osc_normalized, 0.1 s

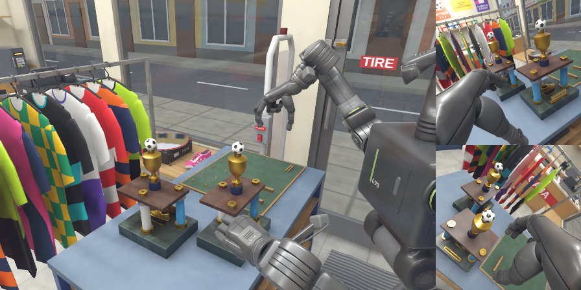R 369 -124 1312, 0 0 -100, 91 -40 0, 70, tips 15 5 124, 24 89 126, 7 89 125, -10 40 66, -22 39 59. L 475 174 1138, -10 -56 -82, -64 67 -38, 96, tips 15 12 123, 21 -106 124, 4 -106 125, -13 -107 122, -28 -104 102. Base. Camera 563 691 1606, -3 -91 -40, -100 3 0

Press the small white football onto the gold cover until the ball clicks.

[-0.079, -0.012, -0.002, 0.000, 0.000, 0.000, -0.46, 0.000, 0.000, 0.000, 0.000, 0.000, 0.000, 0.000, 0.000, 0.000, 0.000, 0.000, 0.000, 0.000, 0.000, 0.000, 0.000, 0.000, 0.000, 0.000, 0.000, 0.000, -1.00, 0.000, 0.000, 0.000, 0.000, 0.000, 0.000, 0.000, 0.000, 0.000, 0.000, 0.000, 0.000, 0.000, 0.000, 0.000, 0.000, 0.000, 0.000]
